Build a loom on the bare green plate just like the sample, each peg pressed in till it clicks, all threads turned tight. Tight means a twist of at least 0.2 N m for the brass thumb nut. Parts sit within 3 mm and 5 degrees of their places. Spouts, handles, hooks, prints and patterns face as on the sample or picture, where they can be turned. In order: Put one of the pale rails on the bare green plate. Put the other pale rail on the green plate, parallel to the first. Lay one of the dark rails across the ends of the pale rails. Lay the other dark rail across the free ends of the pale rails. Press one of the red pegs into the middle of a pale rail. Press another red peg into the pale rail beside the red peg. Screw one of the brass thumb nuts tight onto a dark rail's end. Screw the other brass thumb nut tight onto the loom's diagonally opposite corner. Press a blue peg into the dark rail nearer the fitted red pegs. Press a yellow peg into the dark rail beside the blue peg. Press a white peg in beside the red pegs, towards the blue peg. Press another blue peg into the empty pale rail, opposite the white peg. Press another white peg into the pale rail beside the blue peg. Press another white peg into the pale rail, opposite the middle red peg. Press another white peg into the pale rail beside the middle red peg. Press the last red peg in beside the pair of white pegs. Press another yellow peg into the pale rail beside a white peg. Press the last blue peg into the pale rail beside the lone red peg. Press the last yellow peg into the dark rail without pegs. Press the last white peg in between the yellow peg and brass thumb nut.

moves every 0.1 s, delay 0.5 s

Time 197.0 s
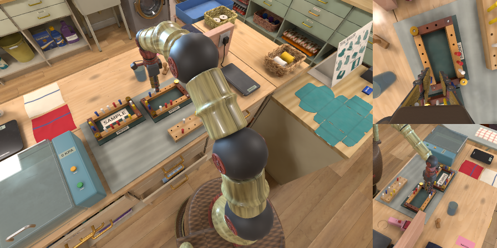C559 R461679412500600501537501407026e506561327

R539499455
R538499456
R534504461
R528510468
R518515480
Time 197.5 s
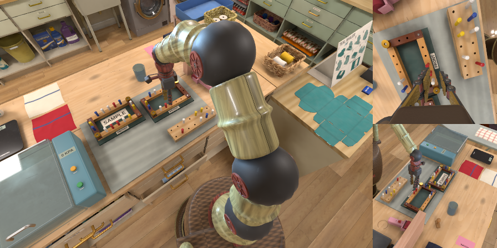C559 R480679390499600501537501407026e518547312

R508514492
R503509498
hold
hold
hold
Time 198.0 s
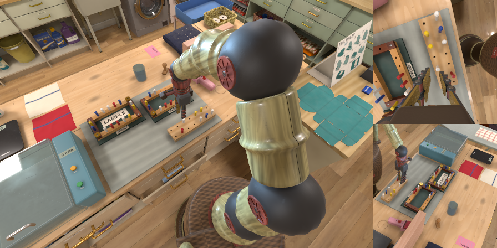C559 R495682373499600501537501407026e525542302

hold
R501502500
R501506500
R501512499
R502514499500500500474
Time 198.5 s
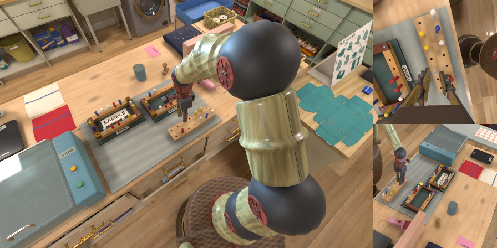C559 R496685372500600500537500407026e525543302

R502514499
R502509499
R501504499
hold
hold
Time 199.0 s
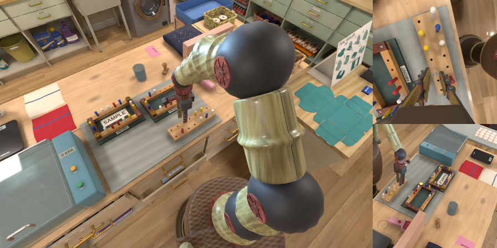C559 R496689372500600500537500407026e524544305

hold
R501492500
R501484500
R501470499
R501461500
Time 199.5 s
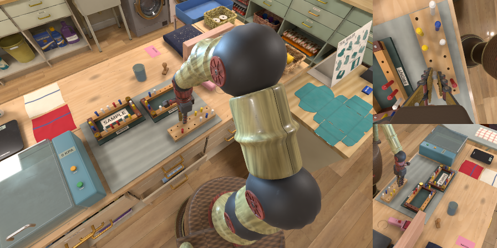C559 R496692372500600500537500407012e523546306

R496460506
R490467516
R481481530
R474492541
R470499546
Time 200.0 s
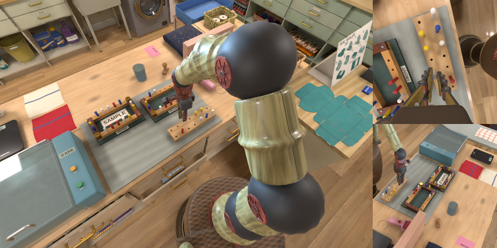C559 R496683372500600500537500407011e526542301

R469499547
R470498546
R471497546
R471498546
R470498547
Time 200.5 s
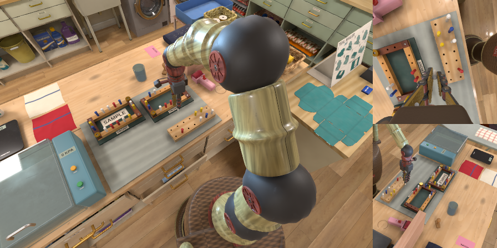C559 R485674388501600499537499407011e520545309

R470500545
R473503542
R480513530
R489522519
R496523507
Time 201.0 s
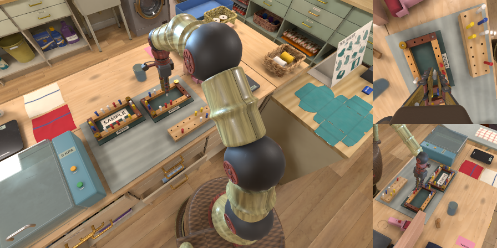C559 R470674412501600499537499407011e510558327

R500516502
R502507499501500501500
hold
hold
hold
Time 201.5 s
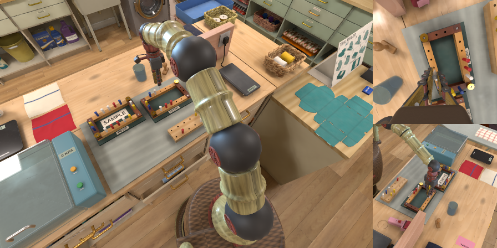C559 R461682426501600499537499407011e504572338

R502500498
R503501498
R503504498
R502506499
R501505499
hold
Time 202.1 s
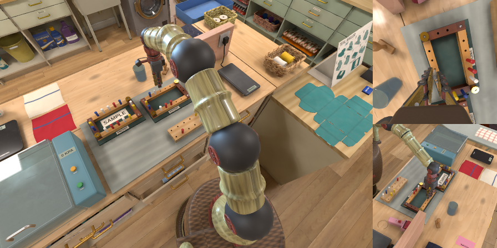C559 R461684426500600500537500407011e504573338

hold
hold
R501505499
R501511499
R501516499
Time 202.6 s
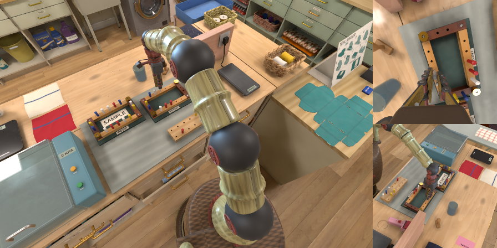C559 R461687426500600500537500407011e504574339

R502515499
R502514497
R503516496
R502517496
hold
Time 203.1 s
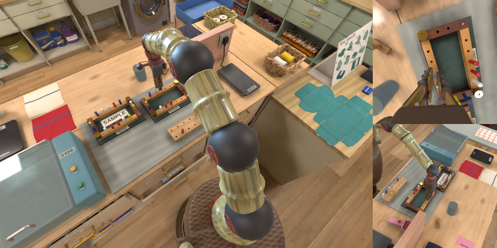C559 R461691426500600500537500407011e503576340

hold
R502512497
R502508498499500500515
R502505499
R502503499
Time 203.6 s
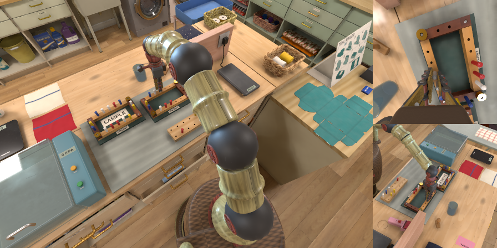C559 R460693428499600501537501407011e502577342

R502502499
hold
hold
R502496498501500500500
hold
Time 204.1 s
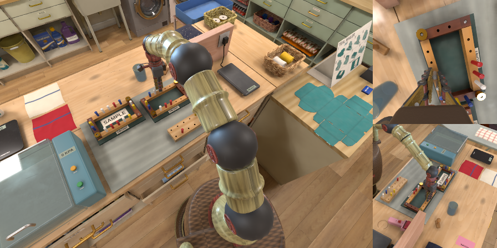C559 R460692427499600499537500407011e502577342

R501496498
hold
hold
hold
hold
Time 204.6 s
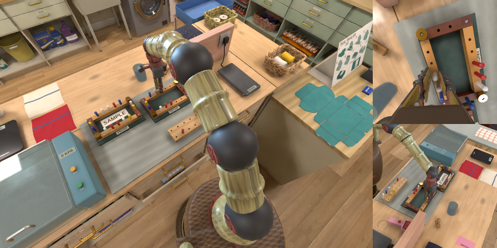C559 R461693426500600500537500407026e503576340

hold
R501492499
R501484499500499500500
R502470498500497500500
R506463495500496500500
R515467487500496500500
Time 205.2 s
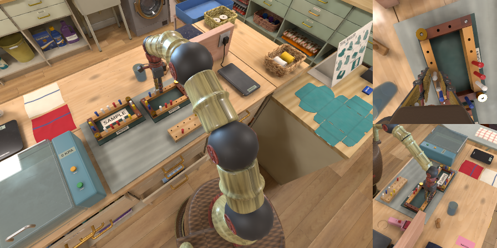C559 R461693426500600500537500407026e503576340

R526479477500496500500
R536491468500495500500
R542495463500495500500
R545499460499495500500
R545499460499494499500
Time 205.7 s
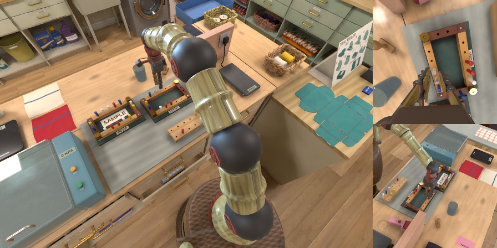C559 R463681424500600500541501409026e506569335

R545499460499494499500
R545498460499494499500
R545498460499495500500
R545499460500495500500
R546499461500494499500
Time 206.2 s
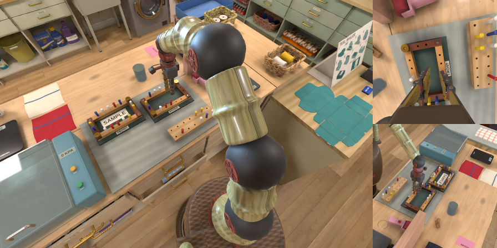C559 R483679406499600501549501413026e517554322

R545500461499494499500
R539504465499495499500
R532510472499496499500
R520514483
R510515492
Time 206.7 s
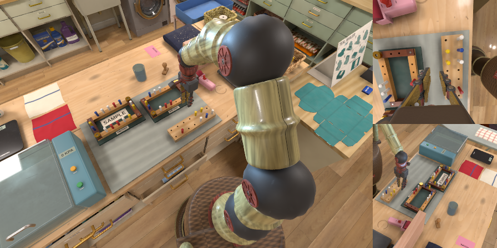C559 R505679387499600501558501418026e528543307

R503509498
hold
hold
hold
hold
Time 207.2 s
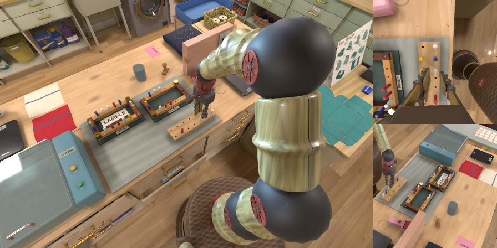C559 R518684375500600500562500422026e533541302

R501502500
R501506500
R501512499500499500500
R501515499501499500474
R501514499
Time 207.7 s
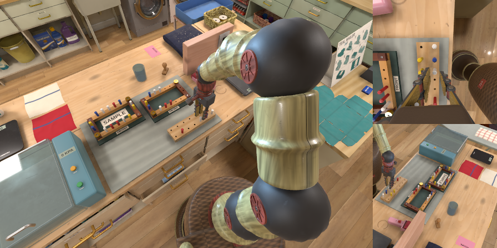C559 R518685375500600500562500422026e533542302

R501509499
hold
R502500499
hold
R501499499
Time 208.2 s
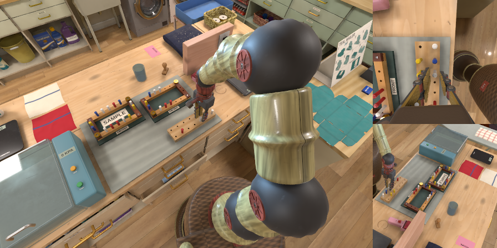C559 R518691375500600500563500422026e533544305

hold
hold
hold
hold
hold
